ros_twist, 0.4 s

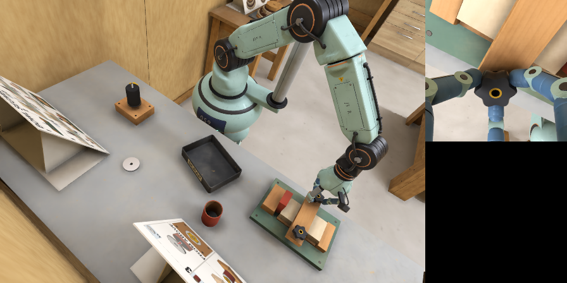R 221 494 934, 1 1 -100, -9 -100 -1, 32, tips 0 -25 145, 20 12 145, -21 12 145. Base. Camera 757 289 1609, -59 -22 -77, -51 85 16

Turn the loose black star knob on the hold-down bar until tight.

twist: {linear: {x: 0.000, y: 0.000, z: 0.000}, angular: {x: 0.00, y: 0.00, z: 0.03}}
gripper: {position: 0.043}
thumb: {thumb_x: 0.000, thumb_y: -0.022, thumb_z: 0.004}
index: {index_x: 0.027, index_y: 0.011, index_z: 0.006}
middle: {middle_x: -0.032, middle_y: 0.015, middle_z: 0.008}
cmd_vel: {linear: {x: 0.000, y: 0.000}, angular: {z: 0.000}}
